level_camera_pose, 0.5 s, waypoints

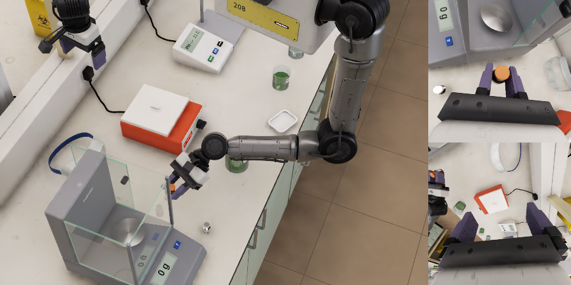R -341 1200 1215, 0 100 0, -83 0 56, 94. L -124 1507 995, -70 52 -50, -66 -19 72, 27. Base. Camera 2527, 0 79 61, 100 0 0
R415800554500600500417500556094 L469877499430552450434481572027 B500500500

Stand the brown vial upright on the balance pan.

L466870495453558434418499558022
